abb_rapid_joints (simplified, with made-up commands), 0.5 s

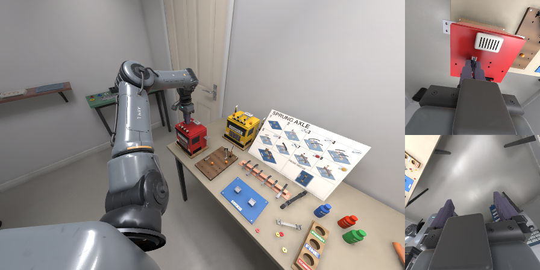R joints 163 -10 146 63 -45 115 106, 420 -376 629, 0 0 -100, 0 -100 0, 94. L joints 22 124 -59 73 -67 39 93, 134 805 205, 0 0 -100, 58 -81 0, 10. Torso joints 514. Base. Head 85 39. Camera 167 85 678, 7 77 -63, 100 -9 0
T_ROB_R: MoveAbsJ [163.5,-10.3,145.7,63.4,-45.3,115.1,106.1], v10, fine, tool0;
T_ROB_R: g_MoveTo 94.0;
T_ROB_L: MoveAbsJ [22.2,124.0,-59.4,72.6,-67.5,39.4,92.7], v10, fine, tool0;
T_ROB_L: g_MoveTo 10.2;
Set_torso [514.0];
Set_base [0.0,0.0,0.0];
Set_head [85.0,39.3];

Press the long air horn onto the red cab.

T_ROB_L: MoveAbsJ [22.5,124.0,-59.7,72.9,-67.4,39.1,93.0], v10, fine, tool0;
T_ROB_L: g_MoveTo 0.1;
Set_base [-0.1,0.1,0.0];
